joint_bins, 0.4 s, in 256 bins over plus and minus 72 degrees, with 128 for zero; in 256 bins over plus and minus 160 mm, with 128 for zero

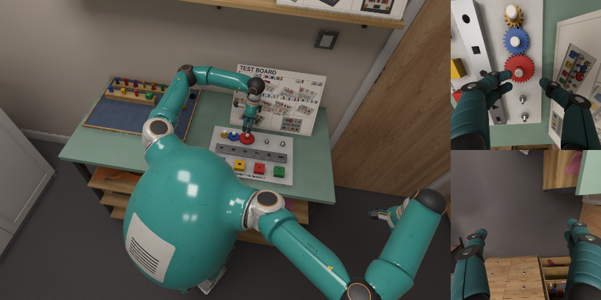R joints 104 141 -69 109 116 -99 -30, 272 -555 1013, 0 0 -100, 89 46 0, 126, tips 0 -75 146, 12 74 147, -12 74 147. L joints 113 52 -67 104 -84 97 98, 486 76 903, 1 1 -100, 93 36 1, 44, tips 0 31 146, 12 -30 147, -12 -30 146. Torso joints 371. Base. Camera -279 -306 1824, 50 33 -80, 60 -80 5

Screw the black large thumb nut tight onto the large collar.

128 128 128 128 128 128 128 255 128 128 128 128 128 128 128 128 128 118 162 132 147 133 124 113 90 128 128 128 128 128 128 128 128 128 129 128 128 128
